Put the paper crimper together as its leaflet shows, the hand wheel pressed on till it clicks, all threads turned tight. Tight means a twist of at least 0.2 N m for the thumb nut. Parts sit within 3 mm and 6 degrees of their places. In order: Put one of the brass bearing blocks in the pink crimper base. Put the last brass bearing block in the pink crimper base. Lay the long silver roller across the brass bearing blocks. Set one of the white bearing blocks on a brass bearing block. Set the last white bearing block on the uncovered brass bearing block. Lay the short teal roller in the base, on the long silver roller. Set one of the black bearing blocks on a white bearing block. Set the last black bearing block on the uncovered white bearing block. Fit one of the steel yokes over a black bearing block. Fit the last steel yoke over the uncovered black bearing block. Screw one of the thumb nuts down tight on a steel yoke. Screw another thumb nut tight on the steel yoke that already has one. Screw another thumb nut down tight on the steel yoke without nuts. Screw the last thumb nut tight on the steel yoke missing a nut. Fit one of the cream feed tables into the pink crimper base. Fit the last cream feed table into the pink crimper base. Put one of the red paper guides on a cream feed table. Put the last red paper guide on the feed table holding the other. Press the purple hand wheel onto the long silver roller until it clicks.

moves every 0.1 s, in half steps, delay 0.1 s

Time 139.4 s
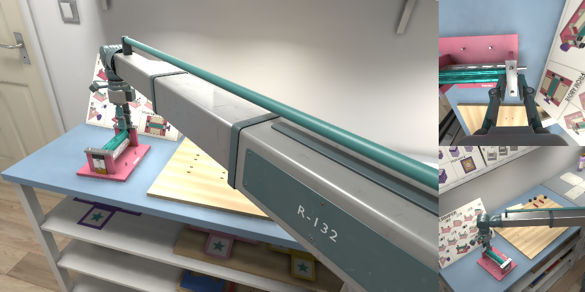C531 R423606455500600500516500599032e438549435

R501490498
R504462498
R517438497500498500512
R552430491500496500500
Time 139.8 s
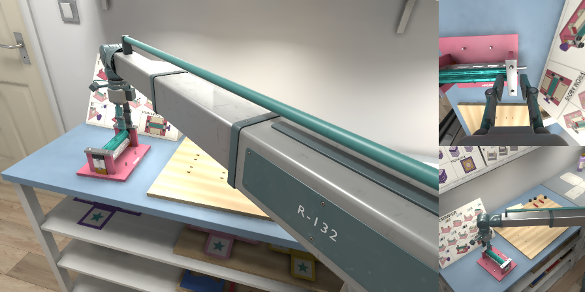C531 R423603455500600501516499599032e438544435

R586446485500492500500
R614474479500490500500
R629500475500488500500
R635516474500488500500
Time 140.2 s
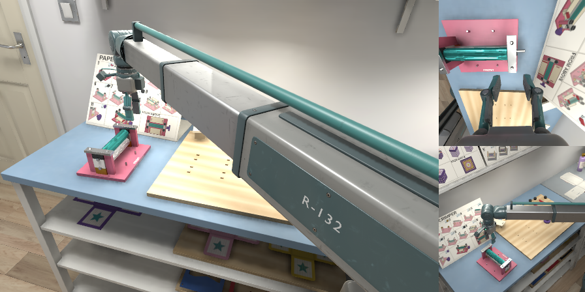C531 R437595453500600501512499599044e454539431

R635520474498486499500
R635520474498486499500
R636520475498486499500
R636522475500486500500
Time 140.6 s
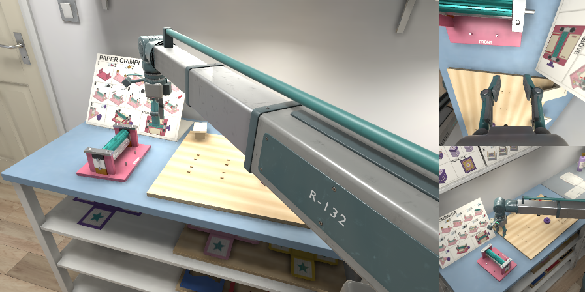C531 R460598448500600500504500600044e475542426

R636520475500488500500
R635520474500488500500
R634520475501488498500
R635522477501486498500
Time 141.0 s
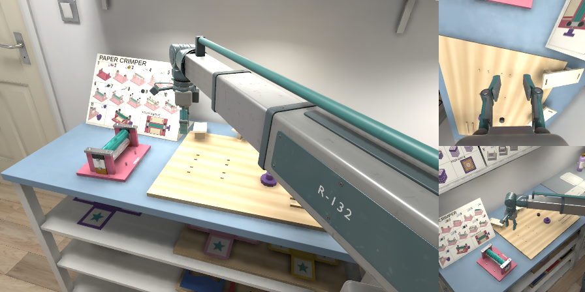C531 R482601444499600500496500600044e495545420

R636522475501486498500
R636522475498486499500
R635522474498488499500
R635520474498488499500
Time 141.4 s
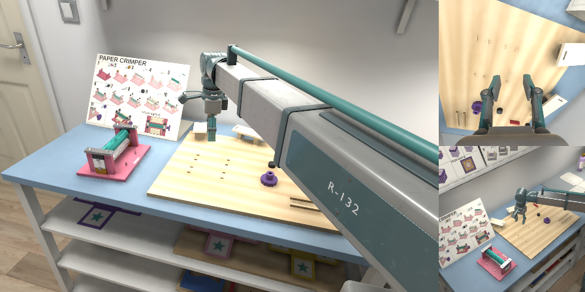C531 R505605440500600500488500599044e515548415

R635520474500488500500
R636520475500486500500
R636520475501486498500
R634522475501486498500
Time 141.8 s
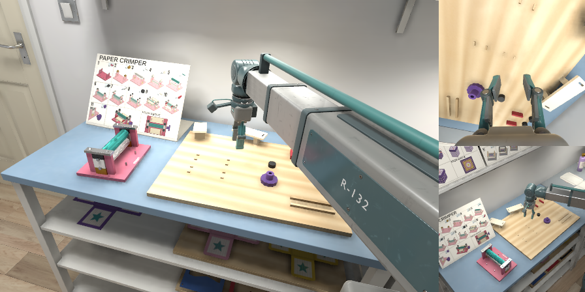C531 R527608435499600500481500598044e535551410

R626520475499488497500
R610516479498490499500
R585512484500492500500
R550508490
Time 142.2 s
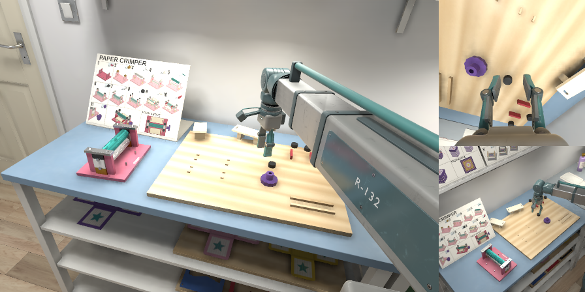C531 R548612431500600500474500597044e552553406

R522504495
hold
hold
hold
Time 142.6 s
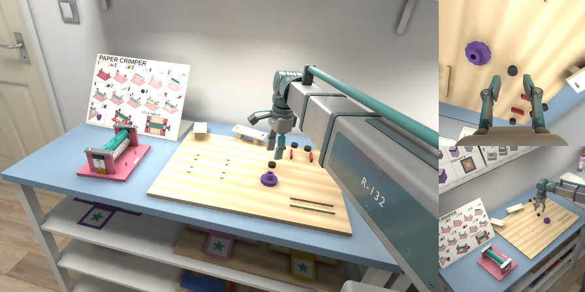C531 R552612430499600500473500596044e554554405

R502522501
R501544503
R502558504
R501558503
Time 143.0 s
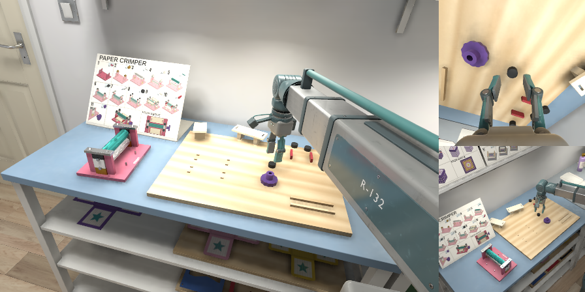C531 R552618431500600500473500596044e554559406

R502542501
R500526500
R500510500
hold
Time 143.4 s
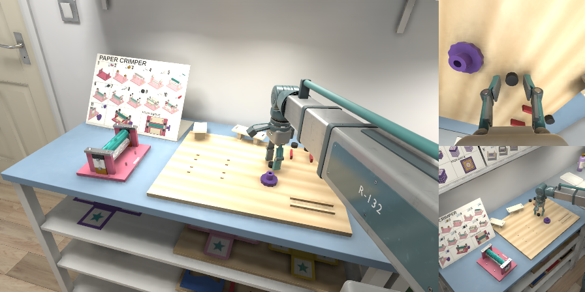C531 R552623431500600500473500596044e554563406

hold
R500500500500500500460
R500500500498500499460
R500500500498500499460
R500500500500500500463
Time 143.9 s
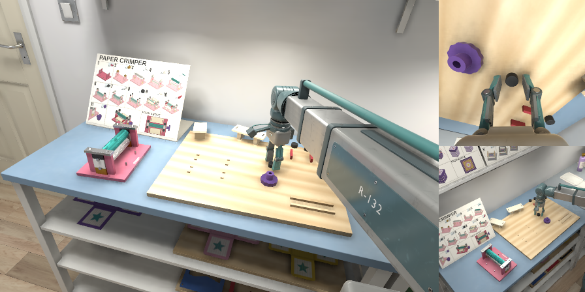C531 R552623431500600500473500596037e554563406

hold
hold
hold
hold
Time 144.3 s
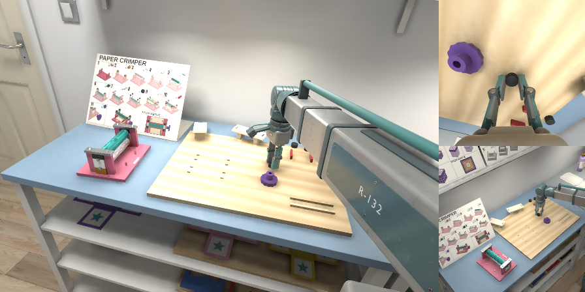C531 R552623431500600500473500596024e554563406

R497470501
R489440502500496500500
R462418506500486500500
R430416511500476500500
R399436519500464500500
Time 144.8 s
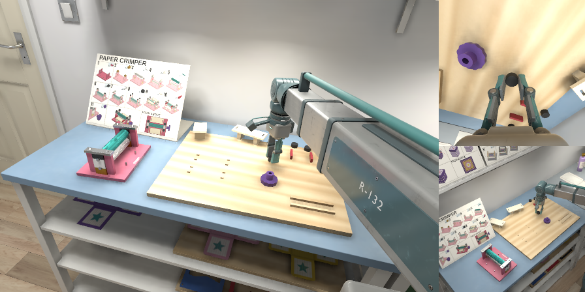C531 R549614431500600500469500595024e550554407

R378458522500458500500
R369474524500454500500
R366482525500452500500
R366482525500452500500
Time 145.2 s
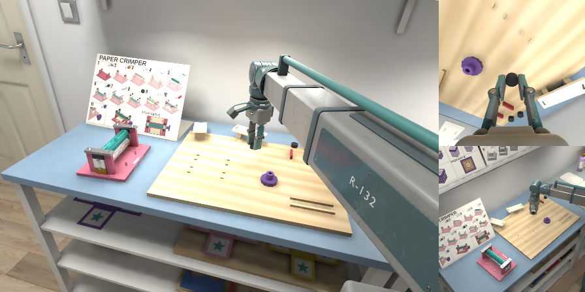C531 R530607435500600500447500585024e532549411

R366482525499452502500
R365482523499452502500
R365482523499452502500
R365482523500452500500
